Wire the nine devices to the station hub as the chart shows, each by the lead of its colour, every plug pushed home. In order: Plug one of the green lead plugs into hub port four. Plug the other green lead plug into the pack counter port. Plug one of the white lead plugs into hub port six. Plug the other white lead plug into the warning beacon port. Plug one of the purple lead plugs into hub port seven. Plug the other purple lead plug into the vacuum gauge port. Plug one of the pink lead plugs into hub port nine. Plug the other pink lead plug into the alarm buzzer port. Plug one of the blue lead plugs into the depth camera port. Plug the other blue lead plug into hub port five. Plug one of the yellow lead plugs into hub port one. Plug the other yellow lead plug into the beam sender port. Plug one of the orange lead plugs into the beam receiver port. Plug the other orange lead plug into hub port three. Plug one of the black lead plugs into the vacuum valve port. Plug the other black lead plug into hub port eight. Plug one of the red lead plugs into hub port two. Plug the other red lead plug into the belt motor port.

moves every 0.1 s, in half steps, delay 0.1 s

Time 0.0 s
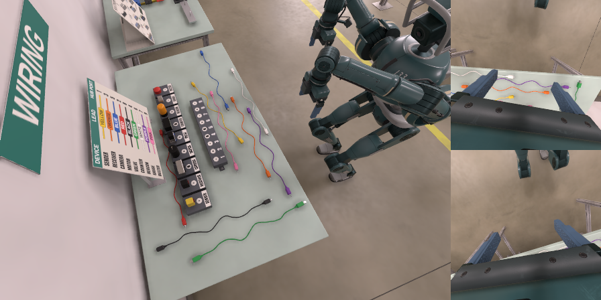C561 R591671472500600499520499402110e620630540 L568670392501600500520500402110e635628363

hold
R500496500 L500496500
R500482500e500482500 L500482500e500482500
R500466500e500464500 L500466500e500464500
R500454500e500456500 L500452500e500456500
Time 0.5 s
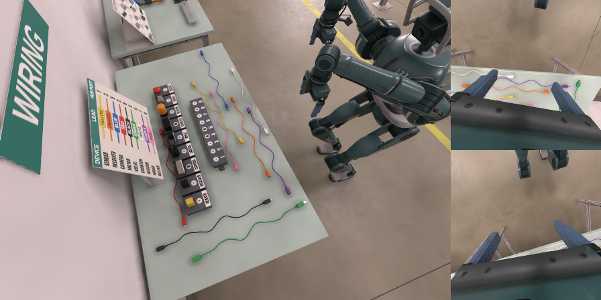C561 R591665472500600499520499402110e621626540 L568665392501600500520500402110e635625363

R500446500e500454497 L500446500e500456503
R500450500e500456497 L500452500e500456503
R500458500e500458500 L500458500e501458502
R500462500e500460500 L500462500e500460500
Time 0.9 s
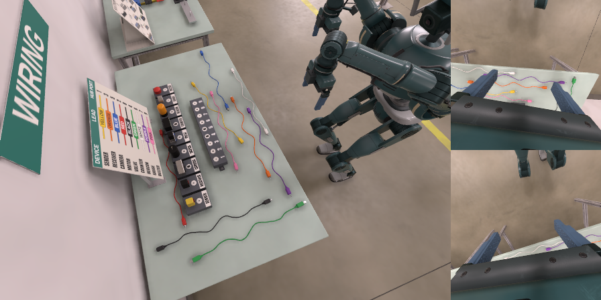C561 R591655472500600499520499402110e621616540 L568654392500600500520500402110e635615363

R500462500e500460500 L500460500e500460500
R500466500e498462501 L500466500e500462497
R500480500e498470504 L500480500e500470494
hold
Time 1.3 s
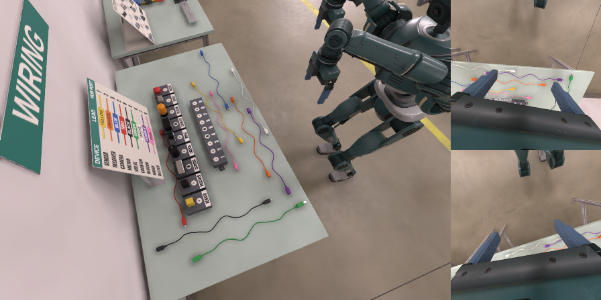C561 R591649472500600499520499402110e621608540 L568648392500600500520500402110e635607363

hold
hold
hold
hold
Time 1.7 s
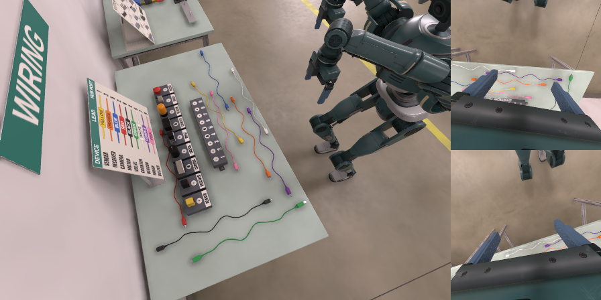C561 R591649472500600499520499402110e620608540 L568648392501600500520500402110e635607362

B502500503
B509500511
B518501521
B527502532
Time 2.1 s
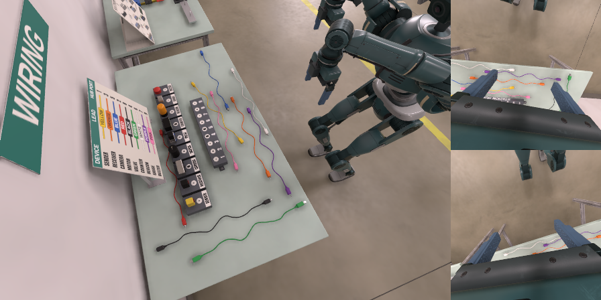C561 R585649467500600499525499403110e614608537 L565648386500600500524500403110e634607360

B535503542
B542504551
B548505560
B554506566
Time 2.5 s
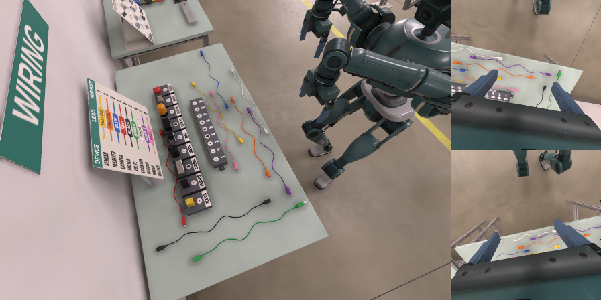C561 R568649447500600499538499407110e584608518 L559648364500600500538500407110e631607346

B558507570
L500500500 B562507576
B563507578
B563508578
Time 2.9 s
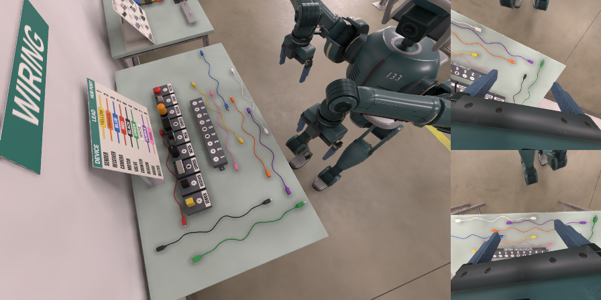C561 R546649409500600499557499418110e546608483 L556649326500600501557500418110e629607326

B564508579
B562507577
B559507573
B555506567
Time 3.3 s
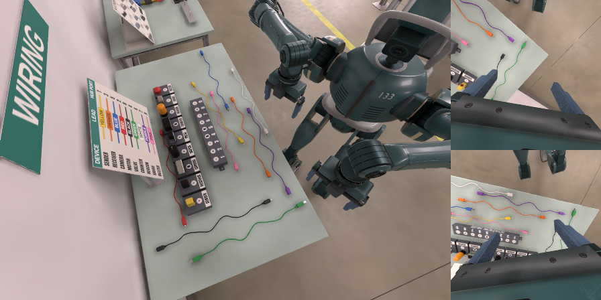C561 R532649361500600499577499436110e516608438 L563649284500600501577500436110e634607304

B550505561
B544504554
B537504545
B529503536
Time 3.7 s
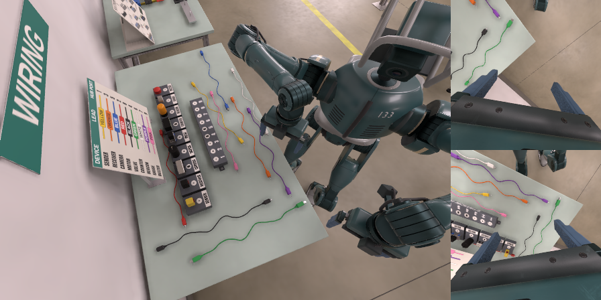C561 R530649334500600500585499447110e501608402 L572649262500600501585500447110e639607290

B521501526
B512500516
hold
hold
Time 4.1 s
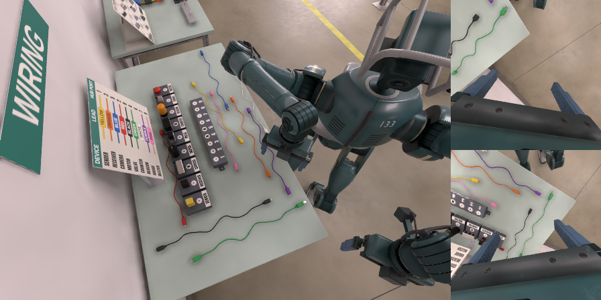C561 R530649324500600500588500452110e497608390 L576649254500600501588500452110e642607286

hold
hold
hold
hold
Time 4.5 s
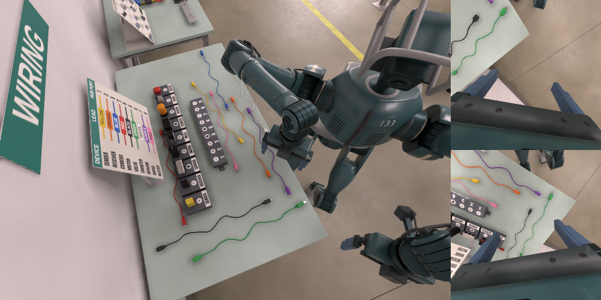C561 R530649324500600499588499452110e498608390 L576648255500600501588500452110e642607286

hold
B502499501
B510496503
B521492506
B526490507
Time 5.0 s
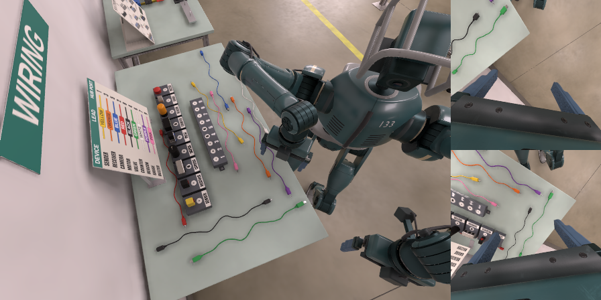C561 R528649321500600499588500453110e494608386 L574648252500600500588500452110e639607283

B520492505
hold
hold
hold
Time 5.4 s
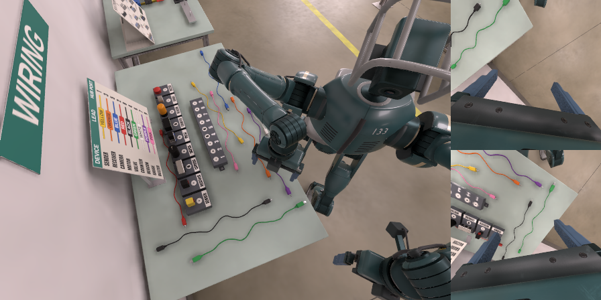C561 R523649316500600499588499453110e490608382 L570648247500600501588500453110e636607280

hold
hold
hold
hold
